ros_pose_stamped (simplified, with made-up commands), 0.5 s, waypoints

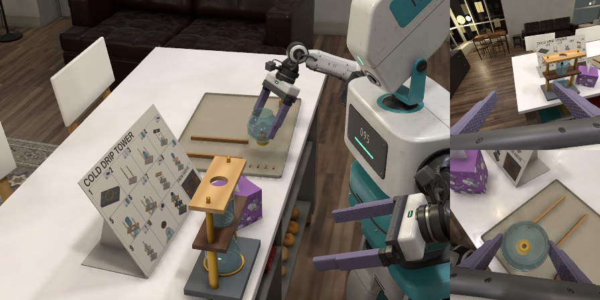R 244 -523 111, 48 12 -87, 25 -97 0, 100. L 356 318 349, 74 -52 -42, -58 -82 0, 128. Base. Camera 707 1114 1055, -17 -84 -52, -97 23 -4
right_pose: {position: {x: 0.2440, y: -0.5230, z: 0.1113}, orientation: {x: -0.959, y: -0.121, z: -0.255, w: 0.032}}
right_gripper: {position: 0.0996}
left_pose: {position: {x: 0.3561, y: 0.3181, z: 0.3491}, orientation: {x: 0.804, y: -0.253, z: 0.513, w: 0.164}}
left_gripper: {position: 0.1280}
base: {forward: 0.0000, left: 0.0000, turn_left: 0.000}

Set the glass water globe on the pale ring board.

right_pose: {position: {x: 0.3777, y: -0.4286, z: 0.1973}, orientation: {x: -0.954, y: -0.151, z: -0.255, w: 0.041}}
right_gripper: {position: 0.0945}
left_pose: {position: {x: 0.3559, y: 0.3183, z: 0.3490}, orientation: {x: 0.803, y: -0.253, z: 0.514, w: 0.164}}
